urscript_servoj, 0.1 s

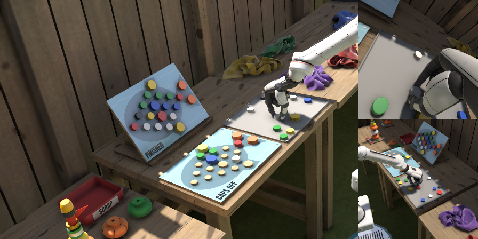R joints -16 1 125 -43 25 45, 582 116 845, 1 -1 -100, 100 -9 1, 12, tips 21 42 176, 22 90 177, 9 62 104, -14 57 93, -30 55 83. Torso joints 374. Base. Camera -575 1289 1764, 75 -46 -47, -58 -80 -16
servoj([-0.2751, 0.0179, 2.1875, -0.7470, 0.4450, 0.7768])
rq_move(233)
set_thumb([0.021, 0.042, 0.176])
set_index([0.022, 0.090, 0.177])
set_middle([0.009, 0.062, 0.104])
set_ring([-0.014, 0.057, 0.093])
set_little([-0.030, 0.055, 0.083])
set_torso([0.374])
set_base([0.000, 0.000, 0.0000])

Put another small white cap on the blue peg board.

servoj([-0.2763, 0.0147, 2.1882, -0.7483, 0.4469, 0.7775])
rq_move(255)
set_thumb([0.022, 0.054, 0.174])
set_index([0.023, 0.078, 0.175])
set_middle([0.009, 0.062, 0.099])
set_ring([-0.014, 0.057, 0.089])
set_little([-0.029, 0.056, 0.079])
